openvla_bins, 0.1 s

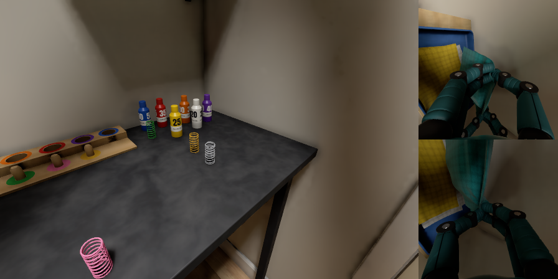R -83 -560 286, -54 24 80, -40 -92 1, 0, tips 0 -15 142, 12 -4 142, -12 -5 144. L -178 -515 207, -54 24 81, -40 -92 1, 0, tips 0 13 143, 12 2 143, -12 2 145. Base. Head -14 29. Camera 233, 0 -88 -48

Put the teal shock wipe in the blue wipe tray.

128 129 129 128 128 128 0 128 128 128 128 128 128 128 128 128 128 130 129 128 128 128 0 128 128 128 128 128 128 128 128 128 128 128 128 128 128
